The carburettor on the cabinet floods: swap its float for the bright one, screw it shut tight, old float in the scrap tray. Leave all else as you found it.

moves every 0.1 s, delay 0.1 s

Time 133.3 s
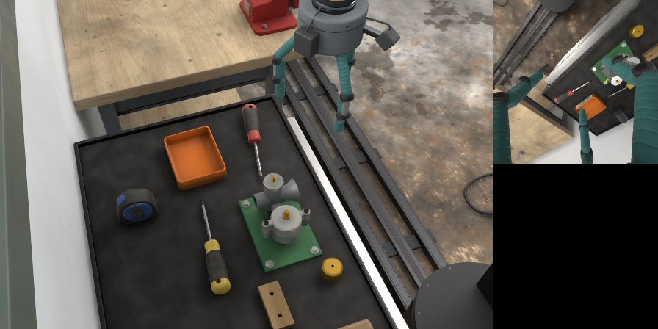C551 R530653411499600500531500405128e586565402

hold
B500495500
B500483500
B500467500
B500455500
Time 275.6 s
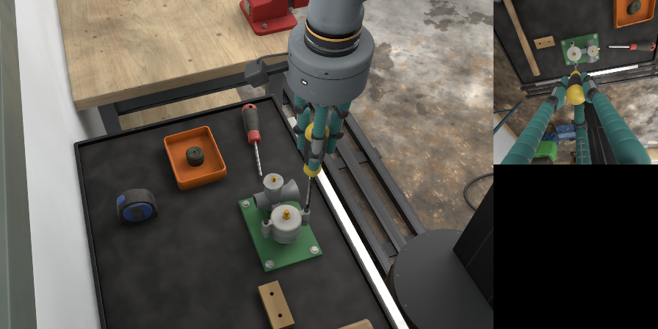C551 R522640372499600501412499547031e581556378

R501500501500442500500
R500499501500442500500
R500499500500442500500
R499500500500442499500
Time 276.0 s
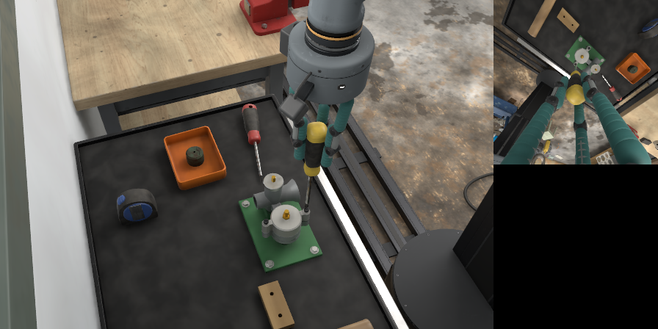C551 R522640372498600500408499461031e581553379

R500500501500441499500e497497503
R499500501499442500500
R500499500499442500500
R500499500500442500500
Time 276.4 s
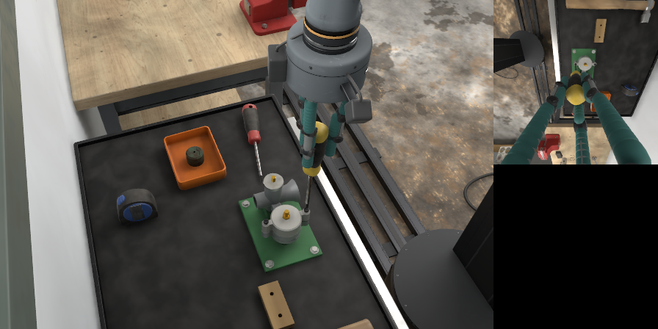C551 R522640372499600499472499404031e579551380

R499500500500441500500
R499500500500441500500
R500500500500442499500
R500500500500442500500e497500501
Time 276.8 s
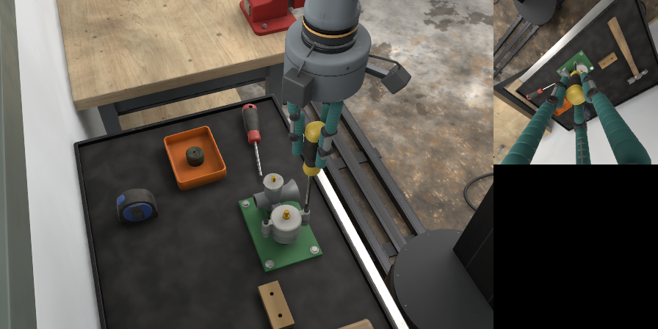C551 R522640372499600499557500418031e578549382

R500500500500442500500
R500499499500442500500
R499499499500441500500
R499501500500445500500
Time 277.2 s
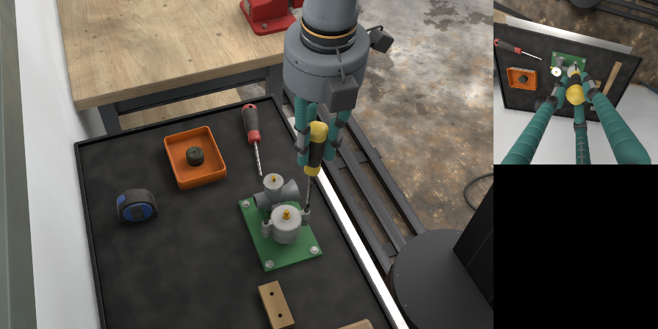C551 R522639372500600499598500481031e577548382

R500504500500466500500
R501507500500493500500
R501505500500523500500
R500503500500547500500
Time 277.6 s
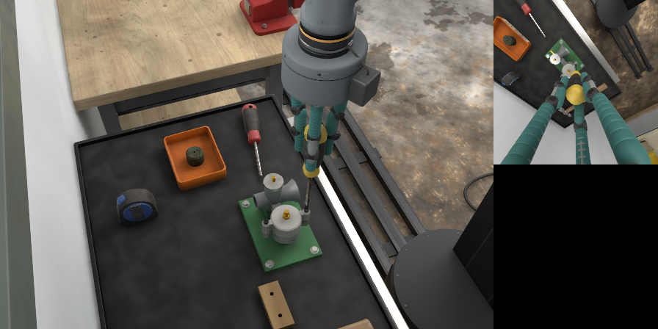C551 R521641372500600500595500531031e576548383

R500502500500557500500
R500502500500559500500
R500502501500559500500
R500502501500559500500e504507495
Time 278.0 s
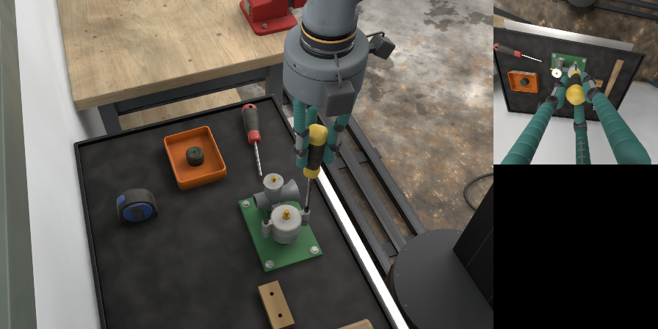C551 R522641372500600499589500455031e577549382

R500502500500560500500
R501502500500560500500
R501502500500559500500
R500502500500559500500
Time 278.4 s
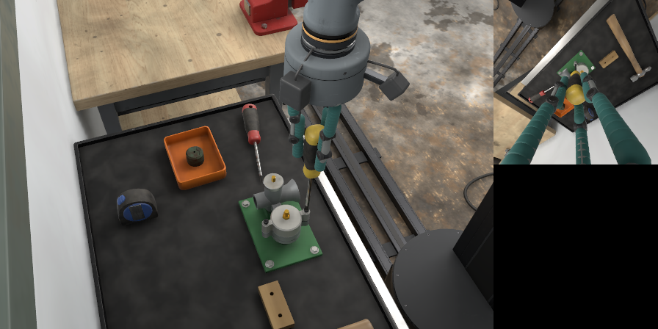C551 R522641372499600499510499401031e579551380

R500502500500559500500
R500502500500560500500
R500502499500559500500
R500502499500559500500e503508496
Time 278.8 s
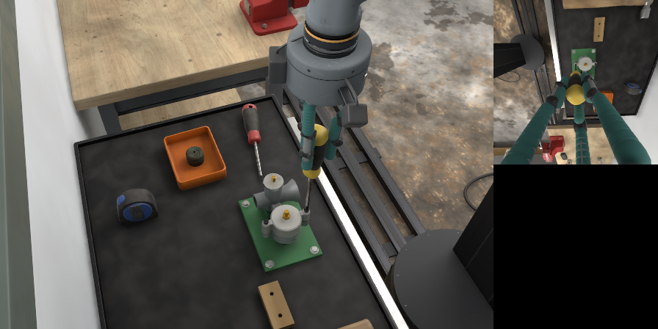C551 R522641372499600499430499429031e580553379

R500502499500560500500
R500502499500560500500
R500502499500559500500
R500502499500559500500
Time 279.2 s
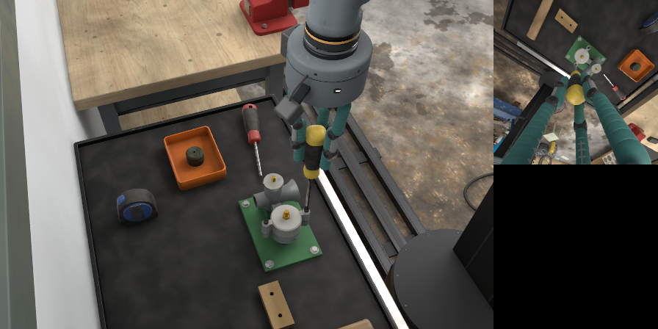C551 R522641372499600500401499510031e580556378

R500502499500559500500e501510497
R500502499500559500500
R499502500500560500500
R499502500500555500500
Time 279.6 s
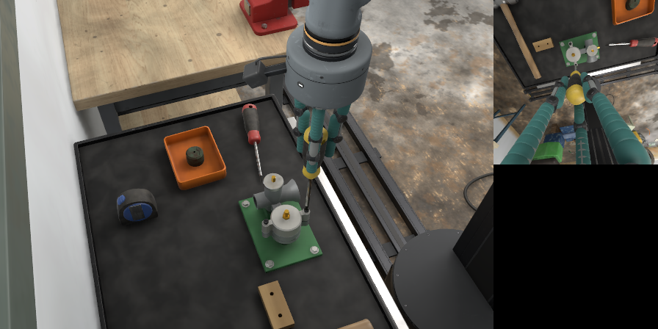C551 R522641371499600501445499584031e581559377

R499502500500534500500
R500502500500512500500
hold
hold
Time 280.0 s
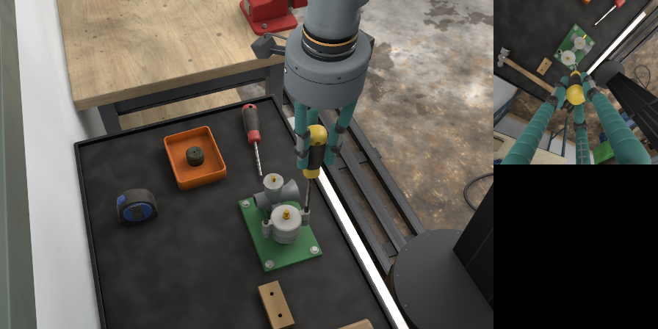C551 R522641371500600500483499599031e581560377

R500498500
R500494500500497499500
R500494500500476499500
R500497500500453500500
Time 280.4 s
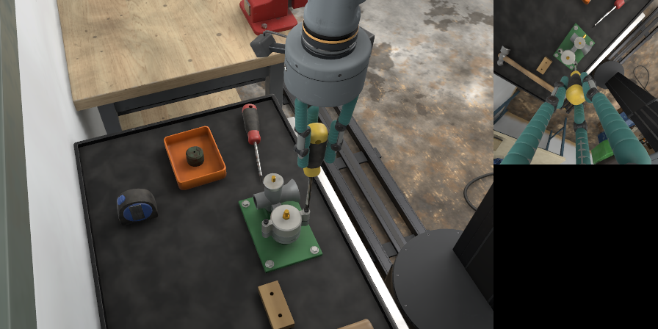C551 R522640371500600501469499595031e580559377

R501500501500443500500
R501500501500442500500e502495501
R500499501499442500500
R501500500499441500500
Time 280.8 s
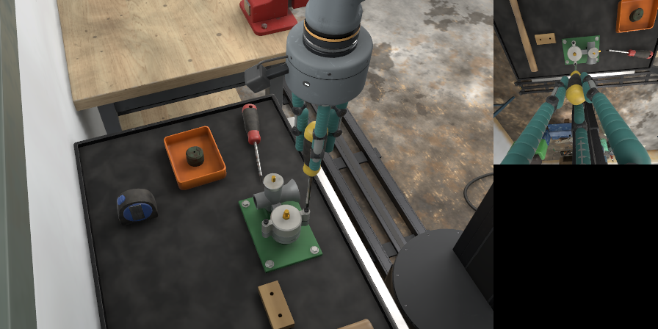C551 R522640372499600501407499538031e581556378

R500500500500441500500
R500499501500442500500
R500499501500442500500
R500500501499442500500
